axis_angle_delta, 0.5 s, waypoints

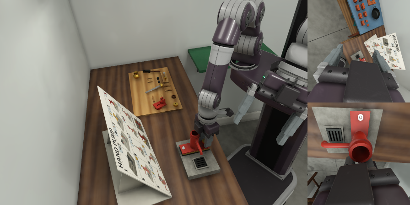R 414 -87 67, 0 0 -100, -25 -97 0, 29. L 518 142 402, 51 -5 -86, 42 -86 30, 94. Base. Camera 909 292 815, -43 -62 -66, -77 63 -8

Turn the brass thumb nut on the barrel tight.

right position: -0.9 -0.3 0.1; rotation: 0.00 0.00 1.00 40.2
left position: 0.0 0.0 0.0; rotation: 0.89 0.46 0.03 0.1
base: 0.0 0.0 0.0
